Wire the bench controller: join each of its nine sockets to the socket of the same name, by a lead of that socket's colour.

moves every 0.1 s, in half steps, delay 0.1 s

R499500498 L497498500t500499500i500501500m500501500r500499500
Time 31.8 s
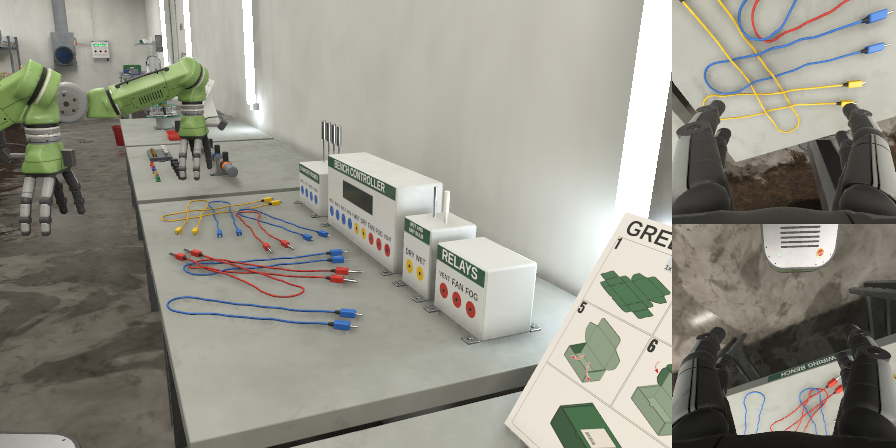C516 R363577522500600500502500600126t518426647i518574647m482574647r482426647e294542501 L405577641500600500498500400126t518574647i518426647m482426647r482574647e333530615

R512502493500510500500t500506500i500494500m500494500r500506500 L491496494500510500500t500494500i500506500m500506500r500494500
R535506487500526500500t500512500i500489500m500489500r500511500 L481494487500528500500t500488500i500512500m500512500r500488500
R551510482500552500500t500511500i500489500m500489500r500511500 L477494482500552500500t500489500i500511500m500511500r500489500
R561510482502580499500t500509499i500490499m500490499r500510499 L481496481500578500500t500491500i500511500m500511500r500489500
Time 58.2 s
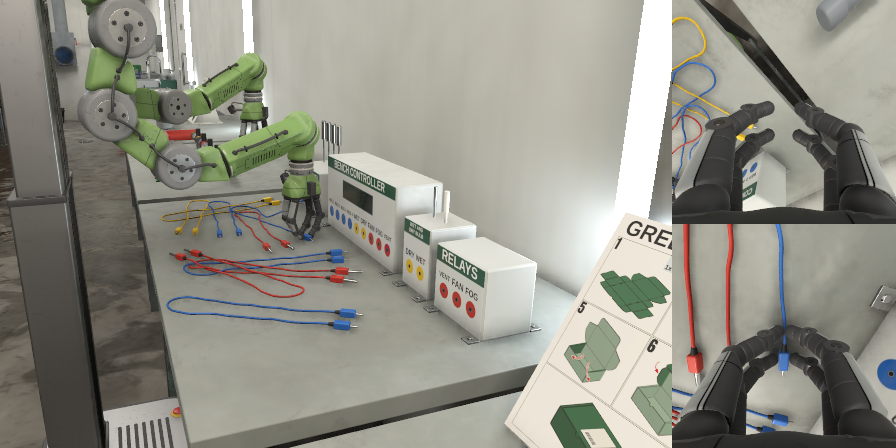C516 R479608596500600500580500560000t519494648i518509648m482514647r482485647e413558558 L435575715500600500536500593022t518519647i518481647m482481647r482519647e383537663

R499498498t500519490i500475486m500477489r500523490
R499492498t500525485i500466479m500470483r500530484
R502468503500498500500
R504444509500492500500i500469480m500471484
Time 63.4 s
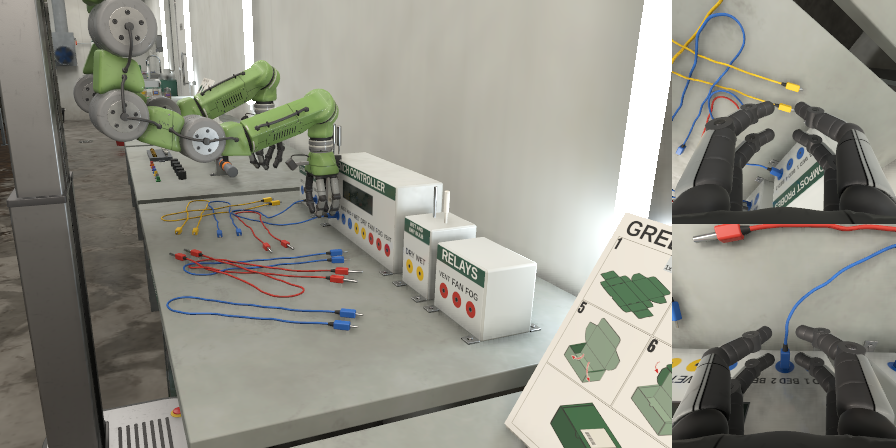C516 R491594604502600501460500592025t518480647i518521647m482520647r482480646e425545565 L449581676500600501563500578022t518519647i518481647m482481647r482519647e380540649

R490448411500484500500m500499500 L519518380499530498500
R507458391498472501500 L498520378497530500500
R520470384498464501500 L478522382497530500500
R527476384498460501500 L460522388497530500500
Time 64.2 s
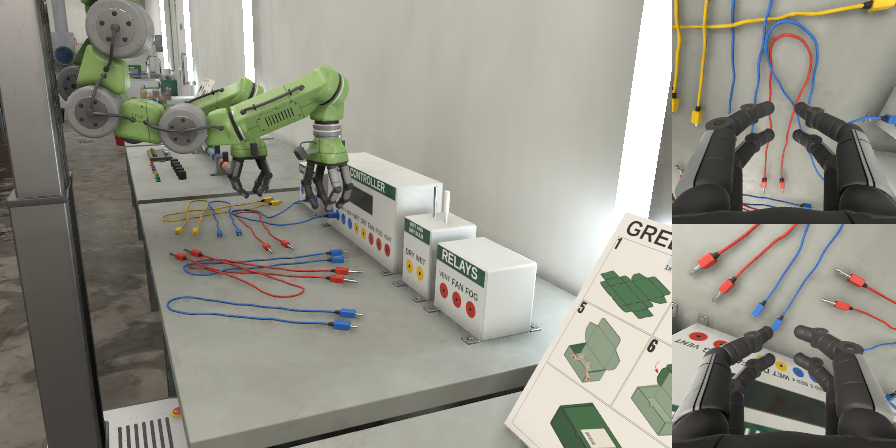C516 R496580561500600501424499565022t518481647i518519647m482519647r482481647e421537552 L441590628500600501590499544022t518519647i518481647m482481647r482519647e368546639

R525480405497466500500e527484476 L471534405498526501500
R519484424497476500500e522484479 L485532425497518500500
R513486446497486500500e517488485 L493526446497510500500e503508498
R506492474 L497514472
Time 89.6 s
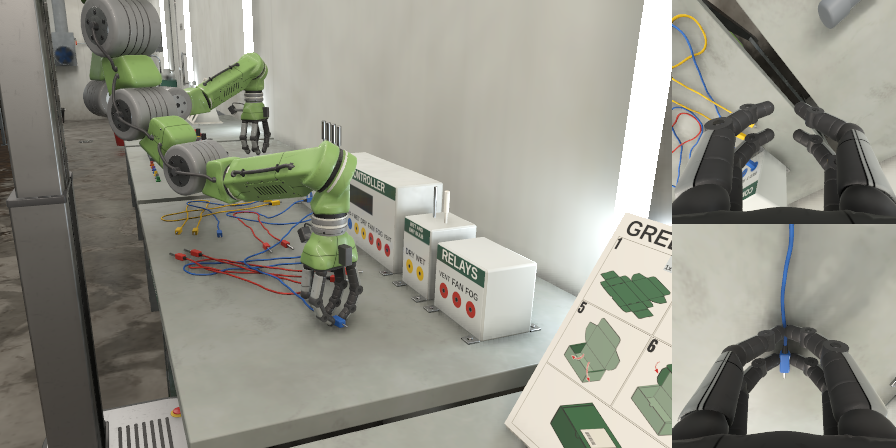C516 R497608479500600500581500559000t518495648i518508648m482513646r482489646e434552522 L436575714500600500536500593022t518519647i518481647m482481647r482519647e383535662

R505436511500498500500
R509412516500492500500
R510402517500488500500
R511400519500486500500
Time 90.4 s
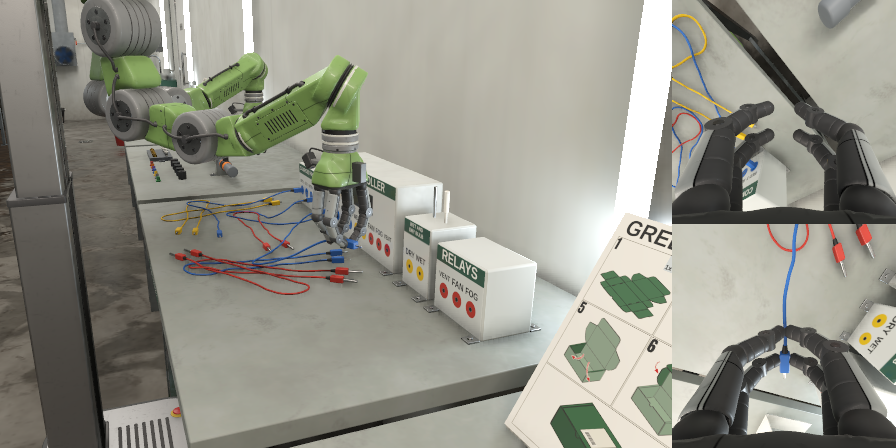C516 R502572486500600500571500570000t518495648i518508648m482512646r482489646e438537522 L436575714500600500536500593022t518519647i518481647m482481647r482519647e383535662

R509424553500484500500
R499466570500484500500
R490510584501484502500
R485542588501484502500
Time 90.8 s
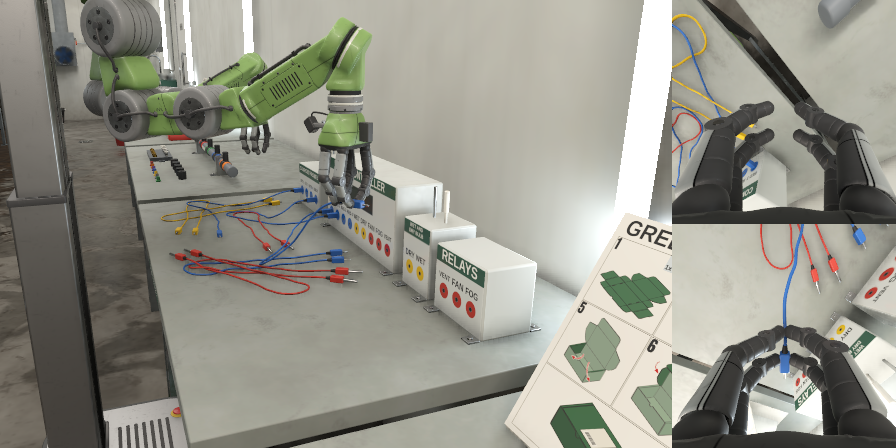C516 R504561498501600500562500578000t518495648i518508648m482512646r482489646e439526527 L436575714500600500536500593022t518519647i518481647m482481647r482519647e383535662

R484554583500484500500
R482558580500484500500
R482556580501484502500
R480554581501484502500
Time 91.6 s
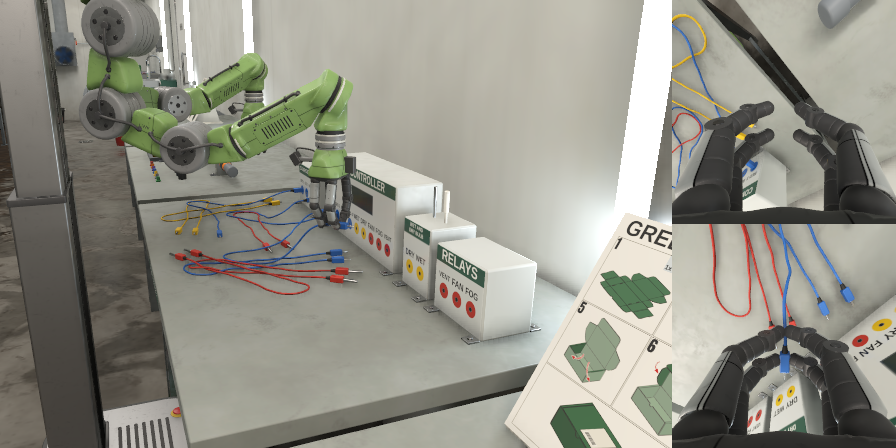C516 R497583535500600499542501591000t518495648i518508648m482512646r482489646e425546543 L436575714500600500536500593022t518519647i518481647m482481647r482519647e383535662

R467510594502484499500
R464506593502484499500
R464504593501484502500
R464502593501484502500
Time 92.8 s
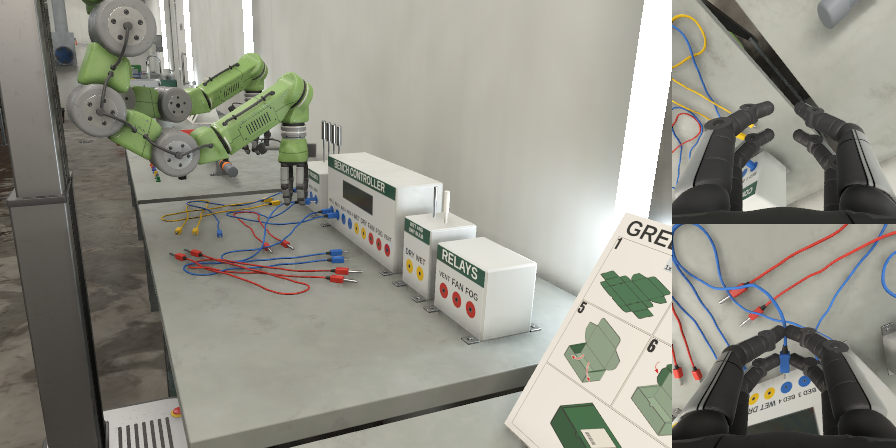C516 R474585594501600499507501600000t518495648i518508648m482512646r482489646e412551557 L436575714500600500536500593022t518519647i518481647m482481647r482519647e383535662

R455494587501484502500
R455494587503484500500
R455494587503484500500
R455494587501484502500
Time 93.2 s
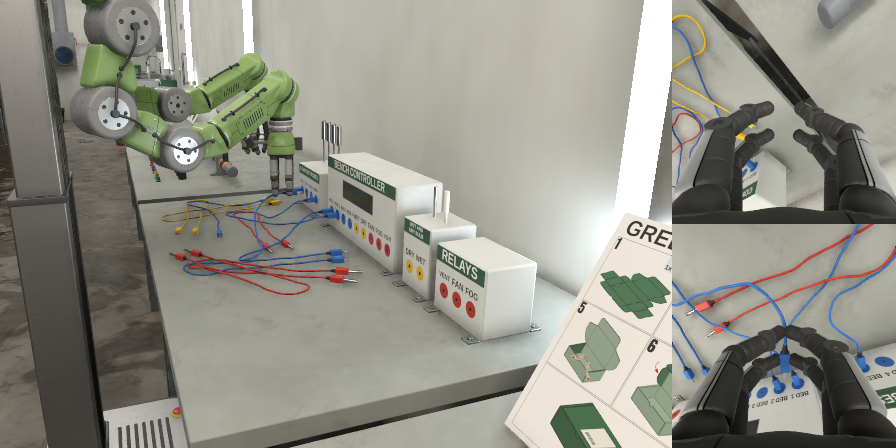C516 R465585614500600499495501600000t518495648i518508648m482512646r482489646e413550563 L435575714500600500536500593022t518519647i518481647m482481647r482519647e383535662

R455494587501484502500
R455494587503484500500
R456496589503484500500
R463502589503484500500
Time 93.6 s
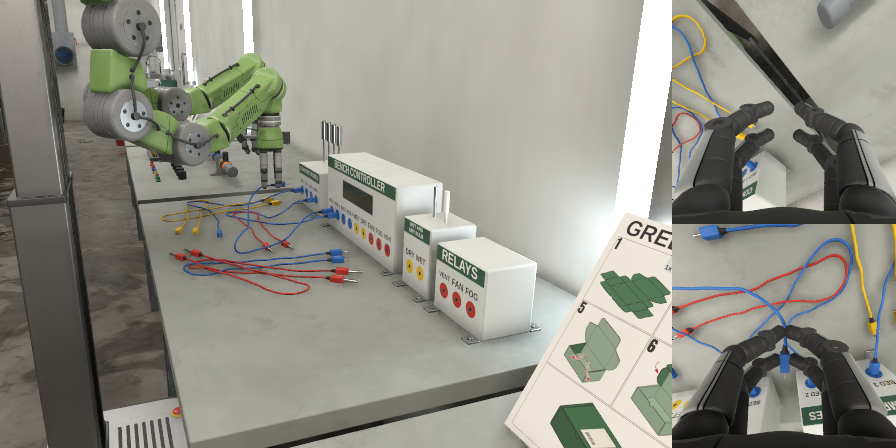C516 R455584633500600499483501599000t518495648i518508648m482512646r482489646e414549573 L435575714500600500536500593022t518519647i518481647m482481647r482519647e383535662

R473512589502484499500
R494528586502484499500
R513542579503484500500
R537548567503486500500
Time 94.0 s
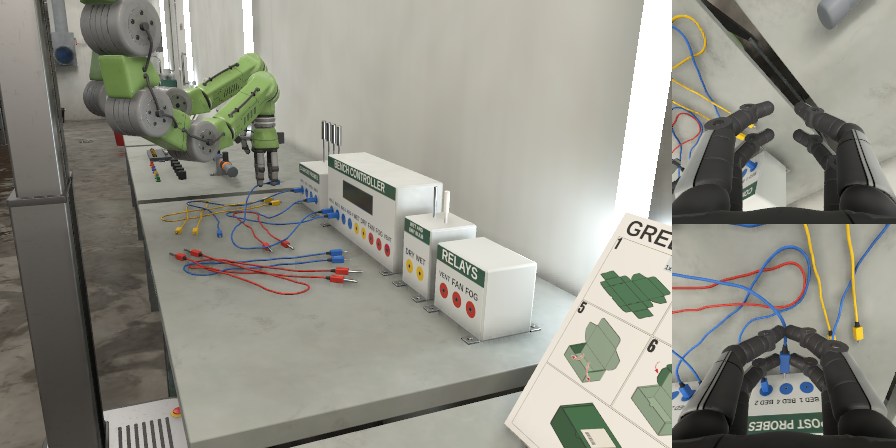C516 R452588652500600498472502596000t518495648i518508648m482512646r482489646e416549587 L435575714500600500536500593022t518519647i518481647m482481647r482519647e383535662

R553546553503490500500
R555534534504494499500
R545522517504496499500
R528512504
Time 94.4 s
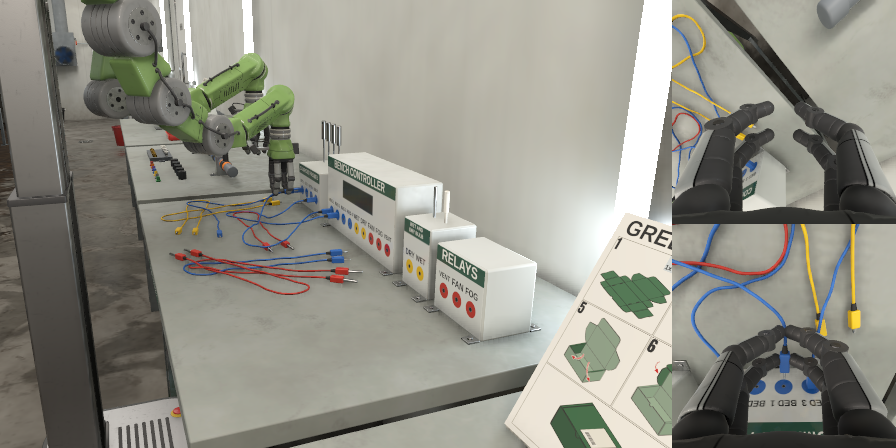C516 R461597663499600499465501594000t518495648i518508648m482512646r482489646e423547597 L436576714500600500536500593022t518519647i518481647m482481647r482519647e383535662

hold
hold
R500498497
hold
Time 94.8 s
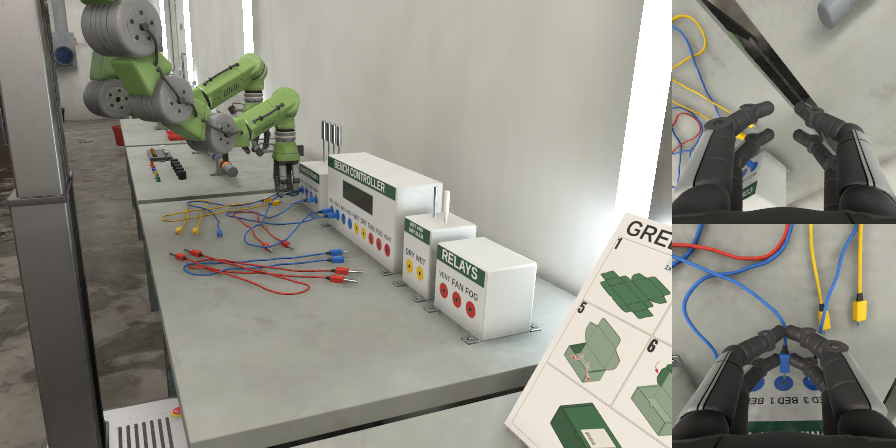C516 R464598664500600500465500594000t518495648i518508648m482512646r482489646e425546598 L435575714500600500536500593022t518519647i518481647m482481647r482519647e383535662

hold
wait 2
R501498494
R500498493
hold
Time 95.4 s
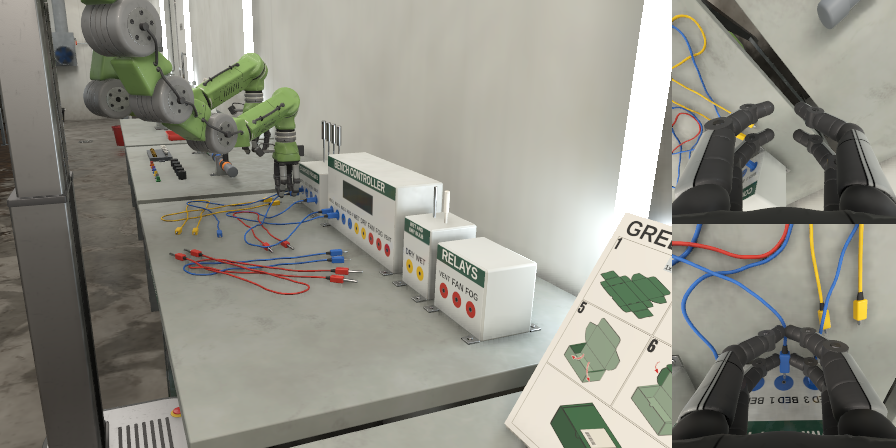C516 R464598664500600500465500594000t518495648i518508648m482512646r482489646e425546598 L435575714500600499536500593022t518519647i518481647m482481647r482519647e383535662

hold
hold
R503502498500498497500
R506504498501496494500
R509502499
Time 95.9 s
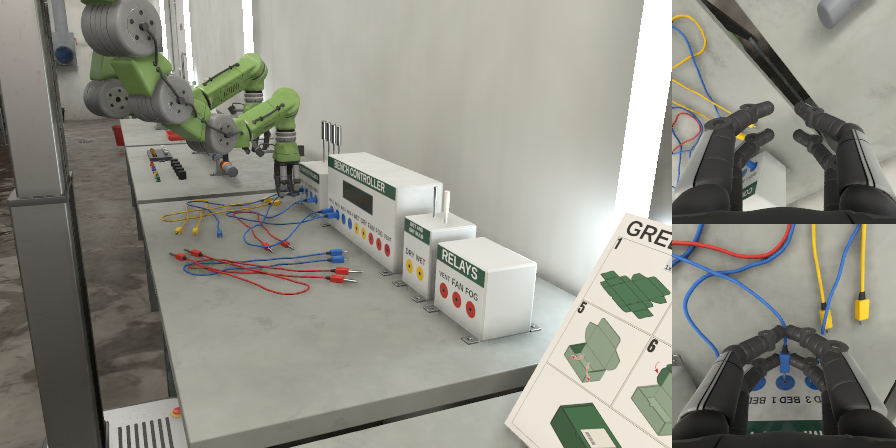C516 R464599663500600500464500593000t518495648i518508648m482512646r482489646e425546597 L435575714500600499536500593022t518519647i518481647m482481647r482519647e383535662

R507500500
R508498501
R508496501502500499500
R507492500
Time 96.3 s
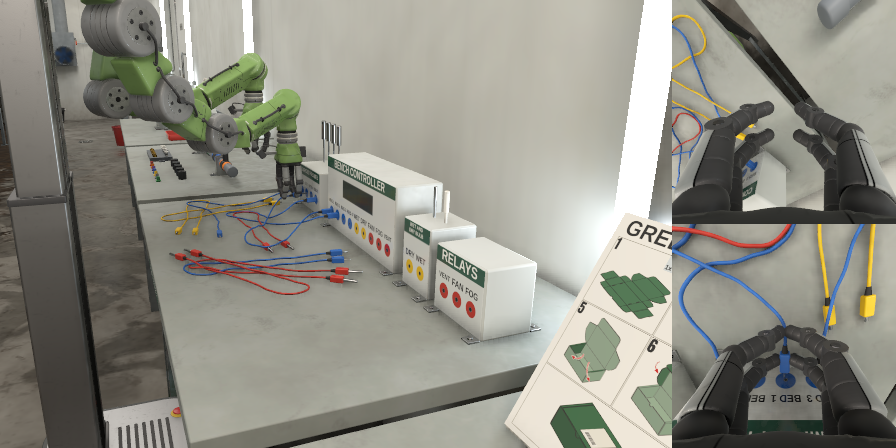C516 R466599664502600500463501593000t518495648i518508648m482512646r482489646e425546598 L435575714500600499536500593022t518519647i518481647m482481647r482519647e383535662

R506492498
Rr500528485
hold
hold
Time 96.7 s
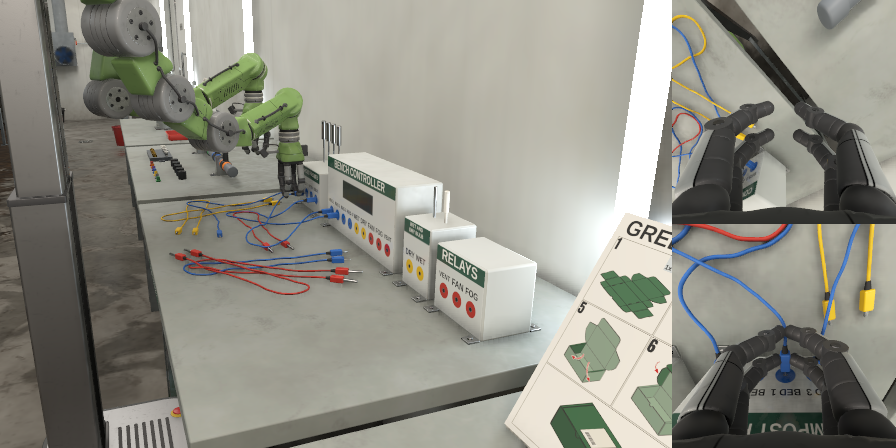C516 R467599664502600501463500593000t518495648i518508648m482512646r482490646e426545598 L435575714500600499536500593022t518519647i518481647m482481647r482519647e383535662

R503496498500500500500t500532478i500456467m500460473r500539473
R506498501t500538471i500449455m500452462r500546462
R508498501500500500500t500539470i500449454m500452461r500547461
R511496502501500502500m500452461
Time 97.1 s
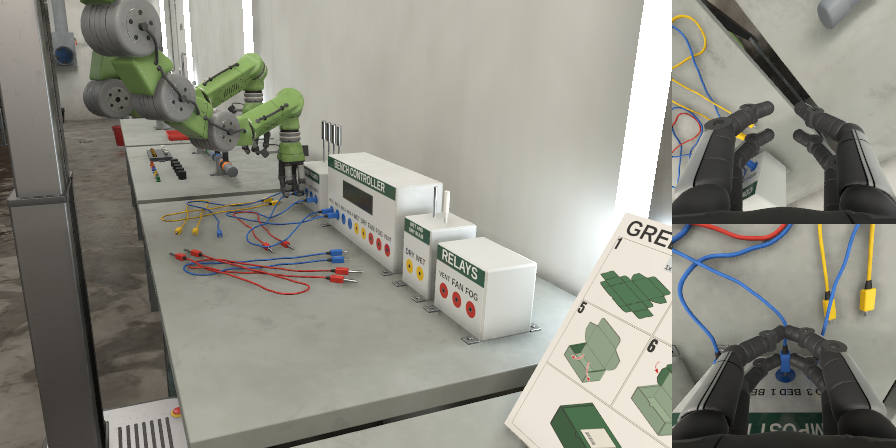C516 R468599664502600500463500593000t518496647i518505647m482512646r482490646e427545599 L435575714500600499536500593022t518519647i518481647m482481647r482519647e383535662

R515496504
R520496503
R520496503
hold
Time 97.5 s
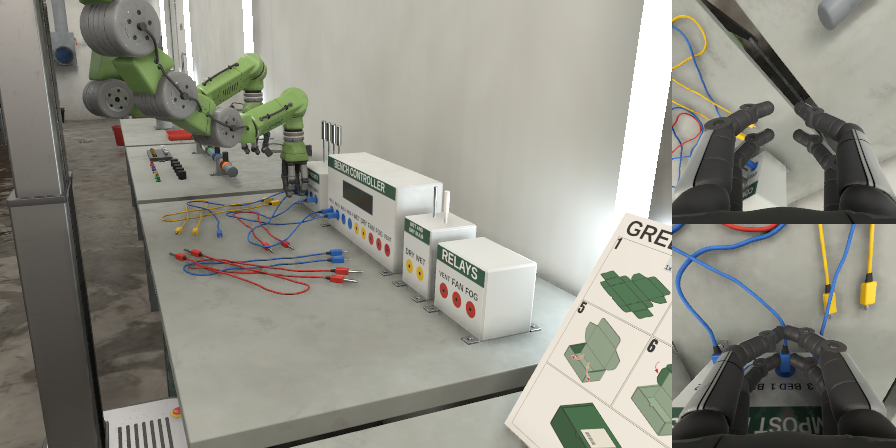C516 R470599665500600500463500593000t518496647i518505647m482512646r482490646e429543600 L435575714500600500536500593022t518519647i518481647m482481647r482519647e383535662

R504496499
R498496497
R496496495
hold
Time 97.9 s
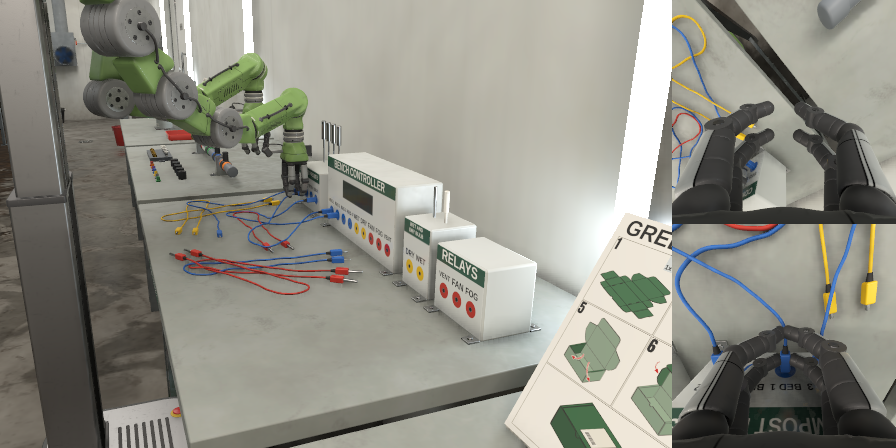C516 R470599665500600500463500593000t518496647i518505647m482512646r482490646e428543600 L436575714500600499536500593022t518519647i518481647m482481647r482519647e383535662

hold
hold
R500496497t501534473i500455461m500455466r500543466 L471496508
Rt501517487i500474482m500472484r500526484 L445498523500498500500
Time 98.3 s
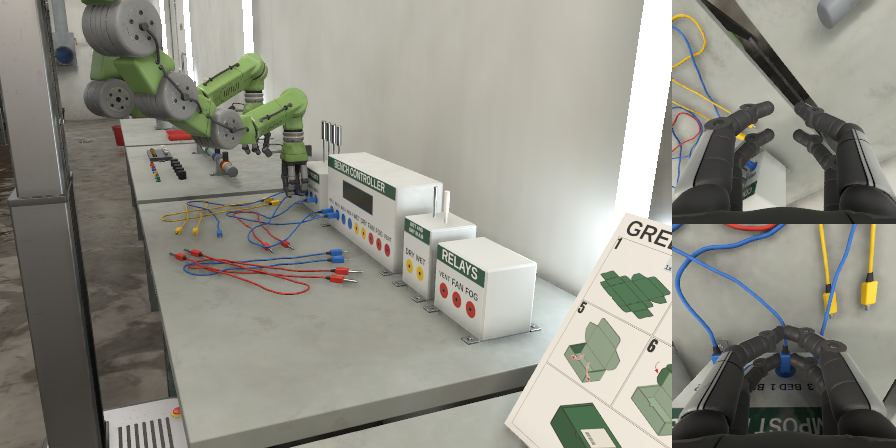C516 R470599665500600501463500593000t518496647i518505647m482512646r482490646e428544599 L435575715500600499536500593022t518519647i518481647m482481647r482519647e383535662

Rt501494497i500502497m500497498r500501498 L419498534500494500500
Rt501487500i500514501m500507501r500491501 L402498542501490502500
R500494497t501486501i500517502m500507501r500490501 L395498547503488500500
R495488496t500490501i500515502m500507500r500491501 L393498546501488502500
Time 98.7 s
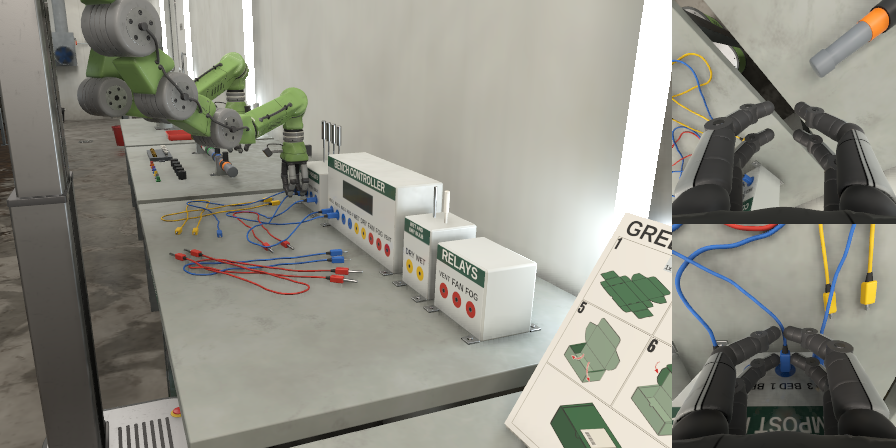C516 R470598665501600501463500593009t518486646i518511645m482516646r482486646e428543599 L417575723500600500531500595022t518519647i518481647m482481647r482519647e376536662

R475474489t500498500i500505500m500503500r500496500 L391498547501488502500
R454460481498496501500m500501500r500500501 L391498547501488502500
R431462473498476501500m500499500r500501500 L391498547501488502500
R416470470500452500500i500499500 L393498546501488502500
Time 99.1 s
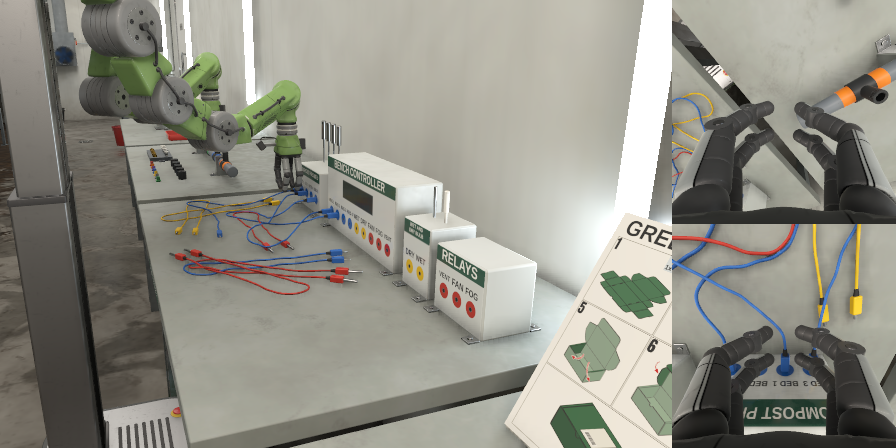C516 R464592663501600501460500592023t518481647i518520646m482520646r482480647e426545598 L395575734500600500523500597022t518519647i518481647m482481647r482519647e370537664

R420482469498428501500 L400498543501488502500
R430492472498412501500e481504487 L411498538501490502500e480492527
R437500474498406501500 L431496531501494502500
R441502476500404500500 L452498523
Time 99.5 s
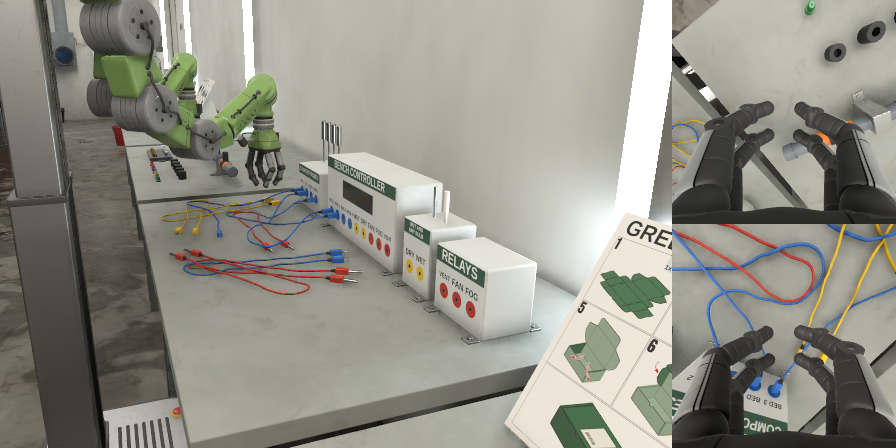C516 R448589657500600501418500558022t518481647i518519646m482520646r482481647e417549591 L374575743500600500515500599022t518519647i518481647m482481647r482519647e365536669

R442502478498404501500 L474498512
R441500481497404500500
R441502484497406500500
R442504485498406501500
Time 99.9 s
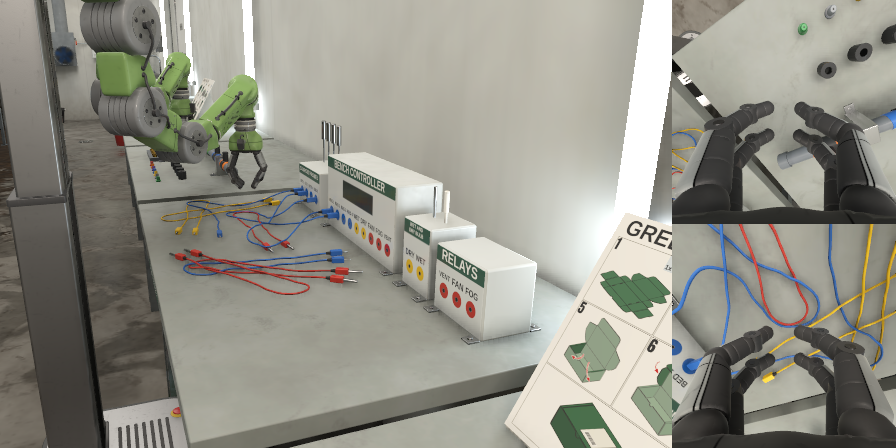C516 R436589653501600500400501491022t518481647i518519646m482519646r482481647e410550585 L370575745500600500514500599022t518519647i518481647m482481647r482519647e363536672

R443504490501408502500
R444506491500414500500 L500498497500498500500
R449508490500432500500
R453508490498452501500
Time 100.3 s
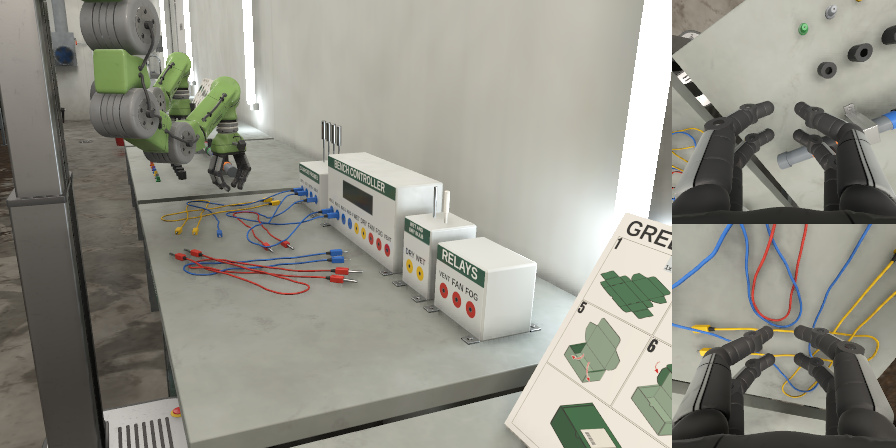C516 R424591652501600500426500433022t518481647i518519646m482519646r482481647e405549580 L370575745500600500514500599022t518519647i518481647m482481647r482519647e363536672

R471504494500476500500
R489500495500492500500
hold
hold
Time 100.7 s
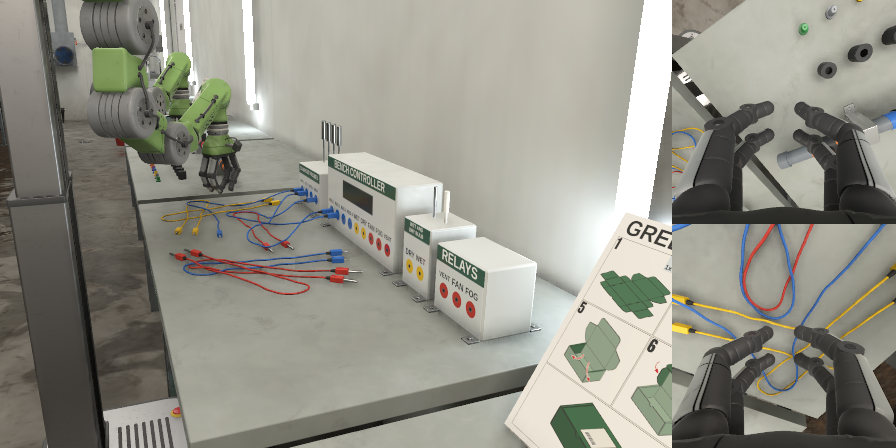C516 R419592651500600500438500422022t518481647i518519646m482519646r482481647e402550578 L370575745500600500514500599022t518519647i518481647m482481647r482519647e363536672

hold
R499498498
hold
R497498500 L498498494
hold
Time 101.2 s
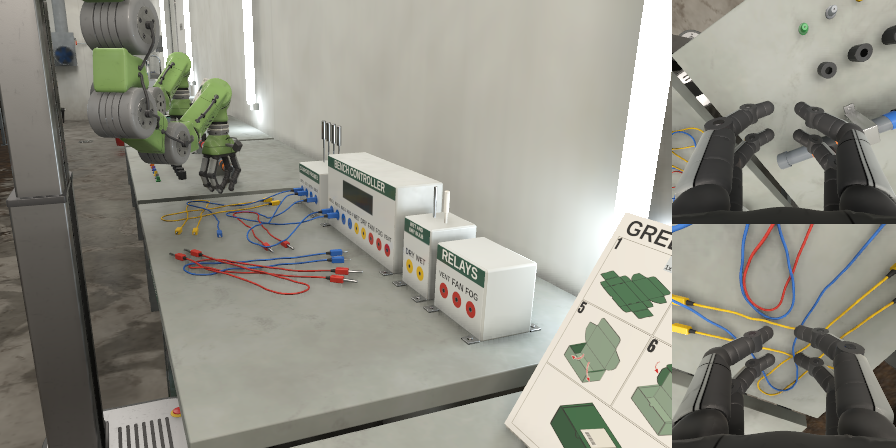C516 R419592651500600500438500422022t518481647i518519646m482519646r482481647e402550579 L370575745500600500514500599022t518519647i518481647m482481647r482519647e363536672

hold
R500500497
hold
B499498500
B497491500
B494481500
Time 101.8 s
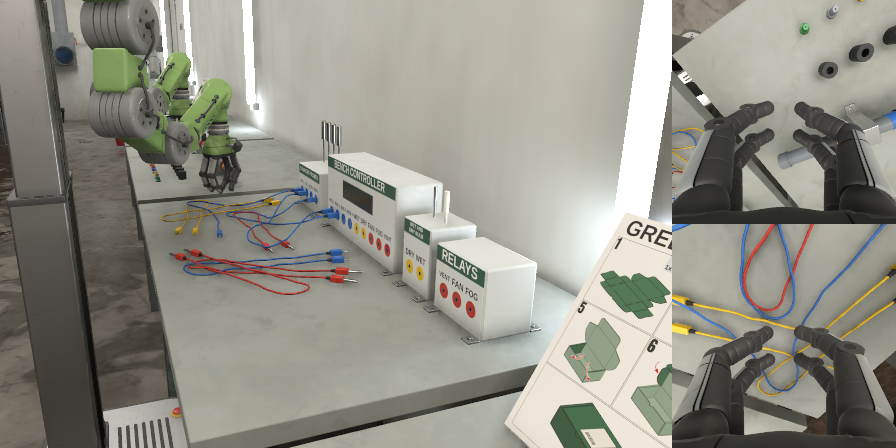C516 R419592651500600499437500422022t518481647i518519646m482519646r482481647e402550578 L370575745500600500514500599022t518519647i518481647m482481647r482519647e363536671

B491471500
B488461500
B485453500
B483446500
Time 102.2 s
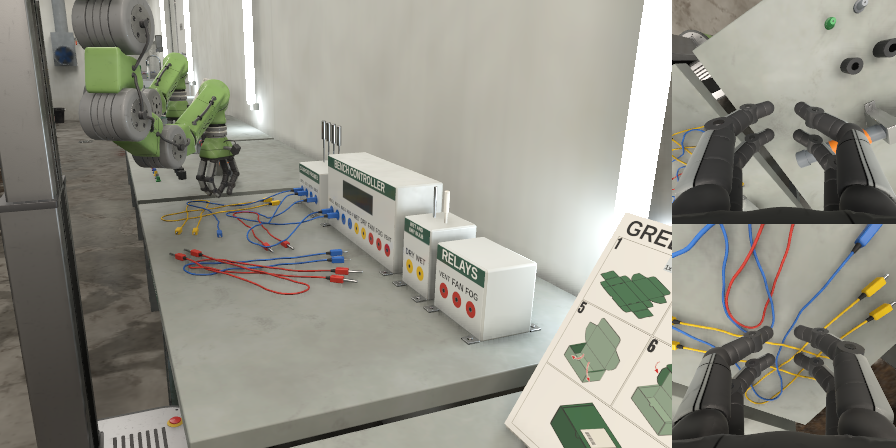C516 R420592637500600499438500422022t518481647i518519646m482519646r482481647e403550566 L371575731500600500514500599022t518519647i518481647m482481647r482519647e364536659

B482441500
B480438500
B479436500
B479434500
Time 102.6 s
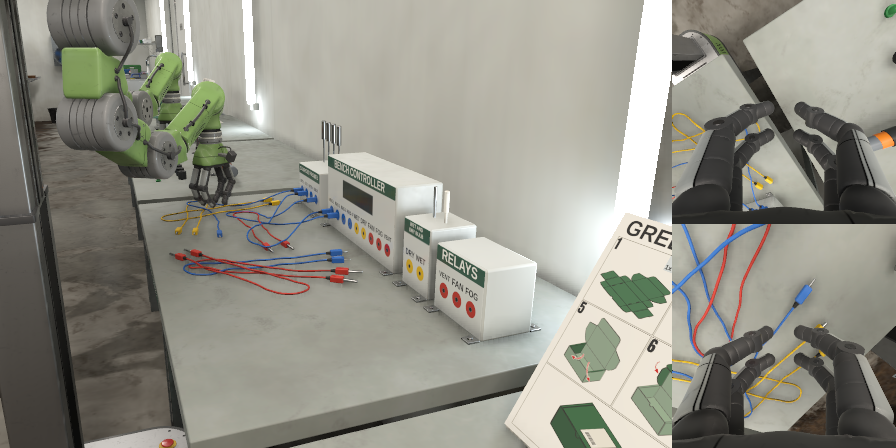C516 R421592610500600500437500422022t518481647i518519646m482519646r482481647e404550541 L372575704500600500514500599022t518519647i518481647m482481647r482519647e365536634

B480435500
B480437500
B482442500
B484447500
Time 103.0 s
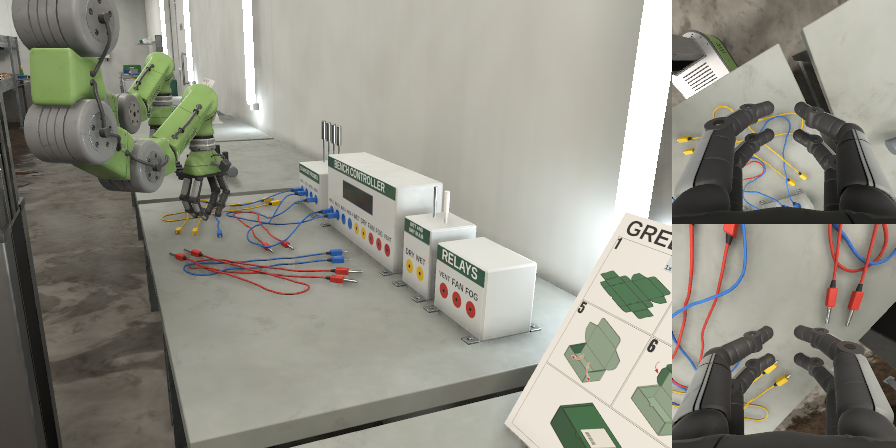C516 R423592581500600500437500422022t518481647i518519646m482519646r482481647e406550512 L374575674500600500514500599022t518519647i518481647m482481647r482519647e367536605

B486454499
B487461500
B490471500
B494480500
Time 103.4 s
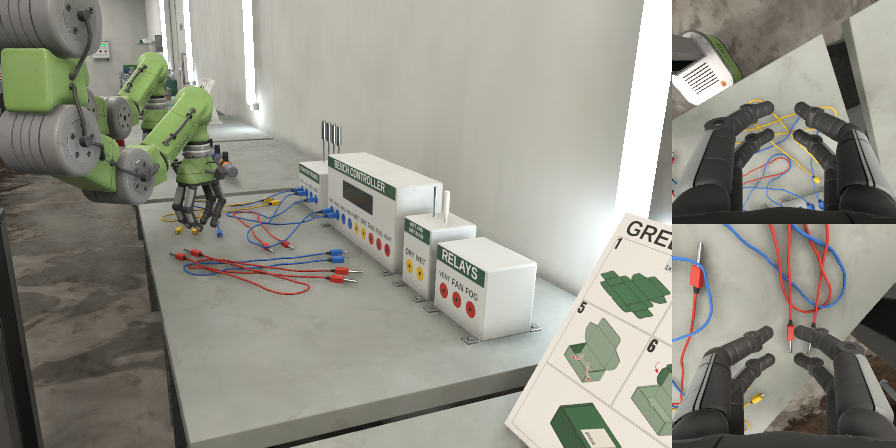C516 R424592561500600500437500422022t518481647i518519646m482519646r482481647e407550491 L375575655500600500514500599022t518519647i518481647m482481647r482519647e368536584

B497491500
hold
hold
R498500504
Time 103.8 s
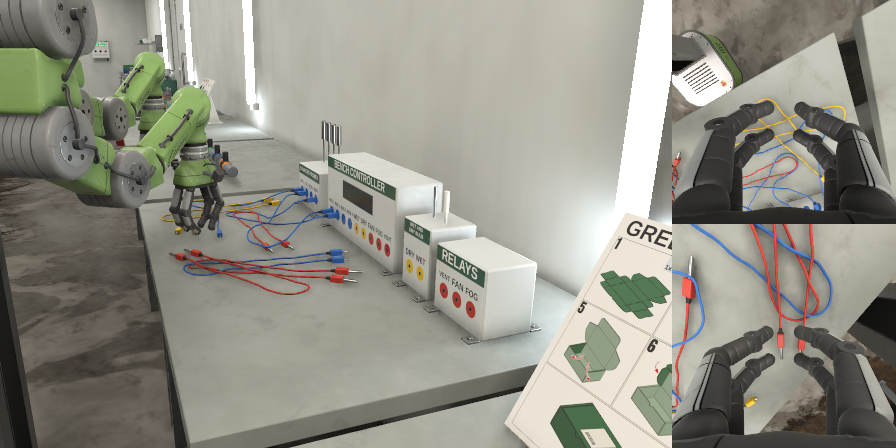C516 R424592557500600500437500422022t518481647i518519646m482519646r482481647e408550485 L375575651500600500514500599022t518519647i518481647m482481647r482519647e368536578

hold
hold
hold
hold
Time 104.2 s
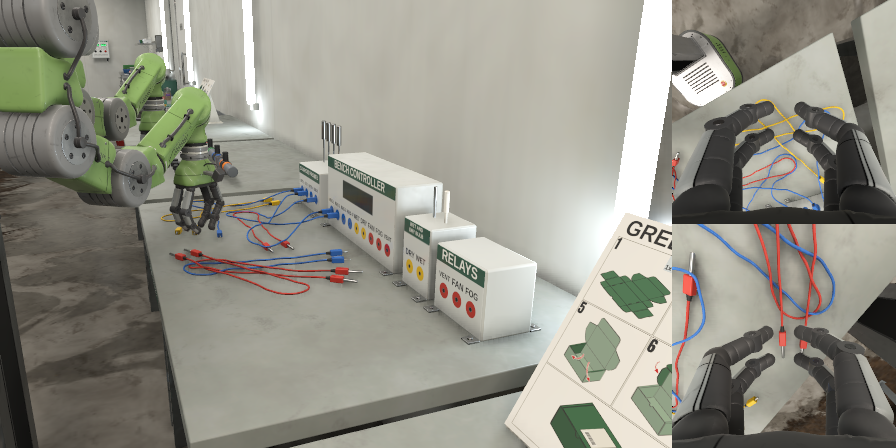C516 R424592558500600500437500422022t518481647i518519646m482519646r482481647e408550485 L375575652500600500514500599022t518519647i518481647m482481647r482519647e368536578

hold
hold
hold
hold
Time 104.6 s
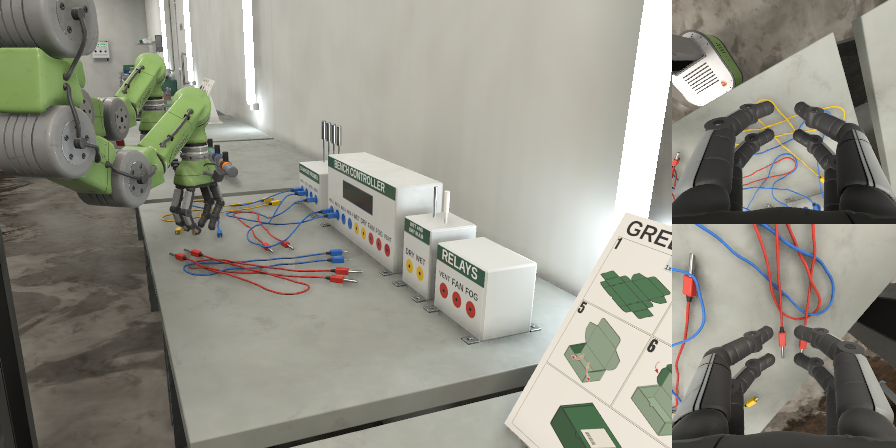C516 R424592558500600499437500422022t518481647i518519646m482519646r482481647e408550486 L375575652500600500514500599022t518519647i518481647m482481647r482519647e368536579

hold
hold
hold
hold
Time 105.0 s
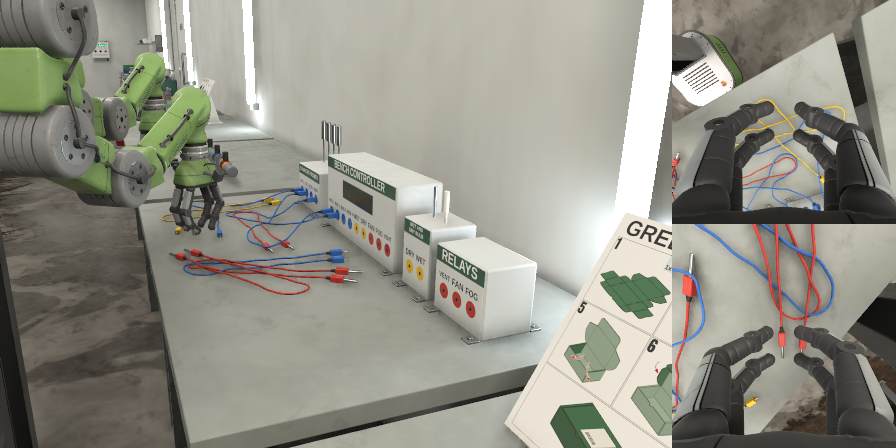C516 R424592558500600500437500422022t518481647i518519646m482519646r482481647e408550485 L375575652500600500514500599022t518519647i518481647m482481647r482519647e368536578

R500500497
hold
hold
hold
R494520505t500499500i500501500m500501500r500499500
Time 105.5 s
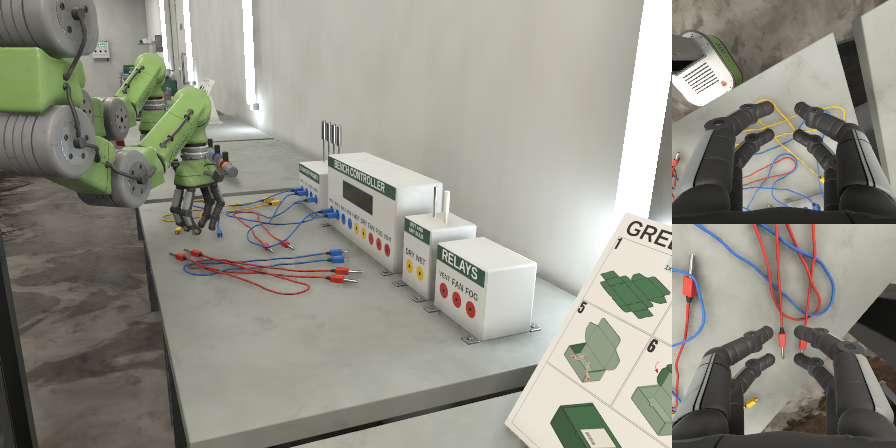C516 R424592558500600500437500422022t518481647i518519646m482519646r482481647e408550485 L375575652500600500514500599022t518519647i518481647m482481647r482519647e368536578

R487540512
R485548516
R488544514
R492540506
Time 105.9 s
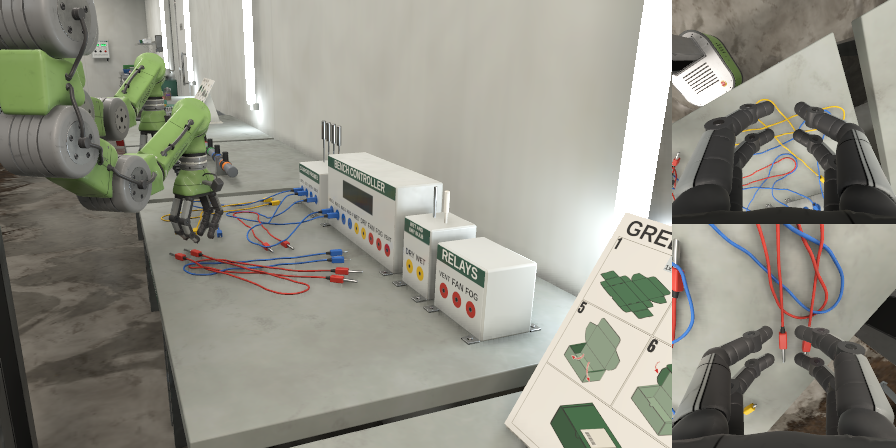C516 R423599560500600499437500422024t518480647i518520646m482520646r482480647e407552487 L375575652500600500514500599022t518519647i518481647m482481647r482519647e368536578

R496534501
R498528497
R502520493
R520510480
